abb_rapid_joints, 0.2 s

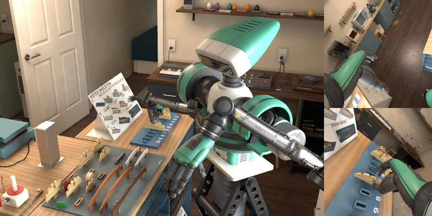R joints -32 29 63 81 1 -84 82, -21 -765 92, -5 -5 -100, -74 -67 7, 27, tips 15 26 124, 24 68 125, 6 67 125, -10 40 62, -22 40 55. L joints 50 88 -15 128 83 -93 46, 370 335 486, -1 0 -100, -99 -16 1, 96, tips 15 12 123, 21 -106 124, 4 -106 125, -12 -107 122, -28 -104 102. Torso joints 444. Base. Camera 772 1052 1074, -38 -82 -42, -91 42 -1
T_ROB_R: MoveAbsJ [-31.6,29.4,62.9,81.0,0.8,-84.2,82.1], vmax, fine, tool0;
T_ROB_R: g_MoveTo 27.0;
T_ROB_R: Set_thumb [14.5,25.7,124.1];
T_ROB_R: Set_index [23.7,68.0,125.5];
T_ROB_R: Set_middle [5.8,67.3,124.9];
T_ROB_R: Set_ring [-9.7,40.4,61.7];
T_ROB_R: Set_little [-21.8,39.8,54.9];
T_ROB_L: MoveAbsJ [50.1,88.2,-15.4,127.8,83.1,-93.3,45.6], vmax, fine, tool0;
T_ROB_L: g_MoveTo 96.0;
T_ROB_L: Set_thumb [15.1,12.0,123.1];
T_ROB_L: Set_index [21.1,-105.7,124.2];
T_ROB_L: Set_middle [4.0,-106.2,125.3];
T_ROB_L: Set_ring [-12.5,-106.9,121.5];
T_ROB_L: Set_little [-28.1,-104.4,102.2];
Set_torso [444.2];
Set_base [0.0,0.0,0.0];

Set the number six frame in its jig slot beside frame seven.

T_ROB_R: MoveAbsJ [-33.6,29.7,63.0,86.3,3.2,-87.1,80.2], vmax, fine, tool0;
T_ROB_R: g_MoveTo 27.4;
T_ROB_R: Set_thumb [14.6,25.9,124.1];
T_ROB_R: Set_index [23.7,68.7,125.5];
T_ROB_R: Set_middle [5.8,67.9,124.9];
T_ROB_R: Set_ring [-9.7,40.5,63.6];
T_ROB_R: Set_little [-20.8,39.7,58.5];
T_ROB_L: MoveAbsJ [50.1,88.2,-15.4,127.8,83.1,-93.2,45.6], vmax, fine, tool0;
Set_base [-0.1,0.0,0.0];
